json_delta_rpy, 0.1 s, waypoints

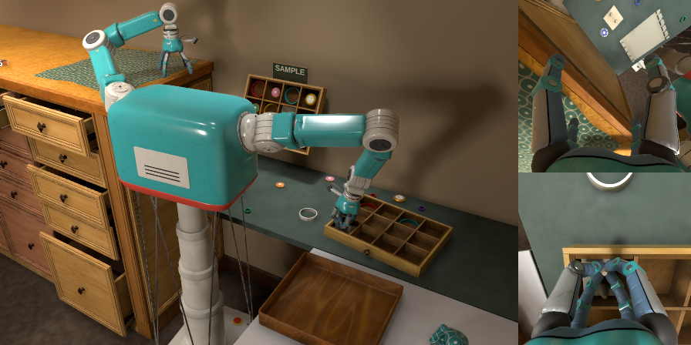R 238 -461 39, 5 24 -97, 51 -84 -18, 7, tips 0 -10 123, 10 0 123, 0 11 123, -11 0 123. L 385 289 461, 0 0 -100, 0 -100 0, 126, tips 0 73 123, 73 0 123, 0 -73 123, -73 0 123. Base. Camera -1083 -797 1021, 78 38 -50, 43 -90 -2

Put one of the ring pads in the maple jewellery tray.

{"right": {"position": {"x": -0.3, "y": -0.5, "z": -2.1}, "rotation": {"roll": 0.0, "pitch": -0.1, "yaw": 0.0}, "grip": 0.07, "thumb": {"thumb_x": 0.0, "thumb_y": -2.0, "thumb_z": 0.2}, "index": {"index_x": 1.9, "index_y": 0.0, "index_z": 0.3}, "middle": {"middle_x": 0.0, "middle_y": 1.7, "middle_z": 0.1}, "ring": {"ring_x": -1.8, "ring_y": 0.0, "ring_z": 0.1}}, "left": {"position": {"x": -0.1, "y": -0.8, "z": 0.1}}, "base": {"forward": -0.1, "left": 0.0, "turn_left": 0.0}}
